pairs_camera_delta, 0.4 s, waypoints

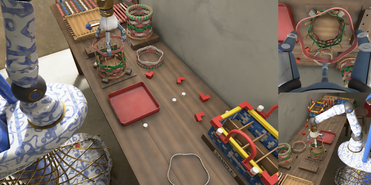R -134 -241 939, 3 65 76, 3 -76 65, 136, tips 0 -78 147, 74 45 143, -53 33 147. Base. Camera 757, -1 -63 -77

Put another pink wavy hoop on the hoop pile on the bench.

position x=+68 y=-22 z=+17 rotation rx=+0.3 ry=+0.0 rz=-0.6 grip=-15 thumb thumb_x=+0 thumb_y=+19 thumb_z=+4 index index_x=-38 index_y=-18 index_z=+8 middle middle_x=+34 middle_y=-13 middle_z=-3 | base forward=+0 left=+0 turn_left=+0.0
